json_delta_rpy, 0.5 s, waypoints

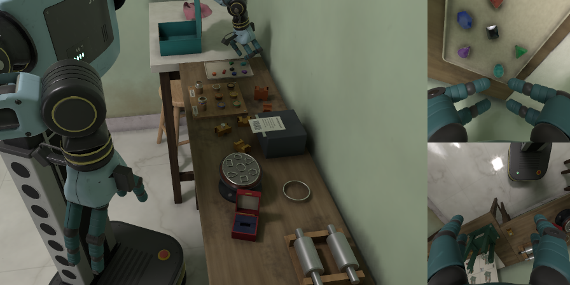R 353 -341 264, 0 0 -100, 0 100 0, 112, tips 19 -66 131, 19 66 131, -19 66 131, -19 -66 131. L 301 662 31, 15 20 -97, -80 60 0, 23, tips 19 20 109, 19 -19 109, -19 -20 109, -19 19 109. Base. Camera 620 -629 717, -26 72 -64, 95 32 -1

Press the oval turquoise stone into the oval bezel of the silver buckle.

{"right": {"position": {"x": 0.2, "y": 0.1, "z": 0.0}, "rotation": {"roll": 0.0, "pitch": -0.1, "yaw": 0.0}}, "left": {"position": {"x": 0.9, "y": 0.3, "z": -15.0}, "rotation": {"roll": -0.2, "pitch": 0.2, "yaw": 0.0}, "grip": 0.21, "thumb": {"thumb_x": 0.0, "thumb_y": 0.1, "thumb_z": -0.1}, "index": {"index_x": 0.0, "index_y": -0.6, "index_z": -0.3}, "middle": {"middle_x": 0.0, "middle_y": -0.5, "middle_z": -0.1}, "ring": {"ring_x": 0.0, "ring_y": 0.0, "ring_z": -0.1}}, "base": {"forward": -0.2, "left": 0.2, "turn_left": 0.0}}
